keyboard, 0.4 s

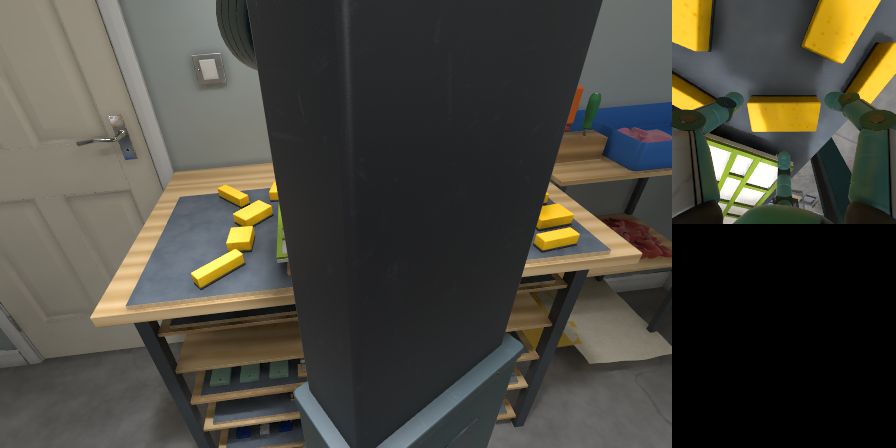R 344 444 724, 0 100 0, 7 0 -100, 105, tips 0 -61 153, 53 30 152, -53 30 153. Base. Camera 1404, -3 55 83, 100 5 0

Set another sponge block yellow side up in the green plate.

> a1 f33 w1 x25 thumb 0 13 0 index -12 -7 0 middle 11 -7 0
